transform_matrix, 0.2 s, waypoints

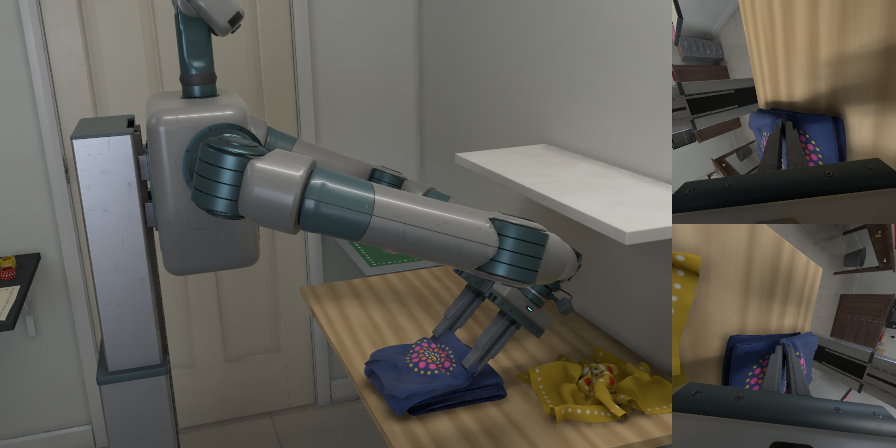R 508 -169 80, -69 -1 -73, -73 -2 69, 8. L 504 -27 80, -69 -2 -73, 73 2 -69, 7. Base. Camera -21 -1296 764, 23 93 -30, 97 -25 -5
right matrix: 0.023 -0.728 -0.685 0.508 -1.000 -0.020 -0.013 -0.169 -0.004 0.686 -0.728 0.080; gripper: 0.008
left matrix: -0.026 0.727 -0.686 0.504 1.000 0.020 -0.018 -0.027 0.000 -0.687 -0.727 0.080; gripper: 0.007
base: 0.000 0.000 0.000

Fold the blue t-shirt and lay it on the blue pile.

right matrix: 0.025 -0.731 -0.682 0.531 -1.000 -0.018 -0.016 -0.168 0.000 0.682 -0.731 0.070; gripper: 0.006
left matrix: -0.025 0.731 -0.682 0.527 1.000 0.019 -0.016 -0.026 0.001 -0.682 -0.731 0.070; gripper: 0.005
